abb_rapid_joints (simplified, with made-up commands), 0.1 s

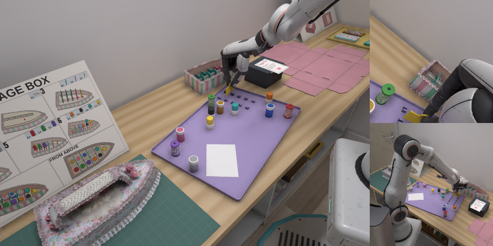R joints 38 11 126 81 15 -103, 546 -287 76, 10 -4 -99, 94 -31 11, 0, tips 21 57 176, 23 75 178, 9 62 94, -14 58 84, -30 58 75. Torso joints 485. Base. Camera 327 534 570, 36 -68 -64, -90 -42 -5
MoveAbsJ [38.0,11.0,126.1,80.8,15.1,-102.9], v10, fine, tool0;
g_MoveTo 0.0;
Set_thumb [21.4,56.5,176.3];
Set_index [23.3,75.2,178.1];
Set_middle [9.0,62.0,94.0];
Set_ring [-13.6,58.0,83.5];
Set_little [-30.4,58.2,75.5];
Set_torso [485.1];
Set_base [0.0,0.0,0.0];

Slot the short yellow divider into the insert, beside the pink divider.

MoveAbsJ [39.8,8.3,124.9,64.2,13.9,-83.2], v800, fine, tool0;
Set_thumb [22.3,67.8,172.4];
Set_index [25.0,63.3,174.2];
Set_middle [9.0,62.5,89.9];
Set_ring [-14.1,58.4,81.0];
Set_little [-30.2,59.0,73.2];
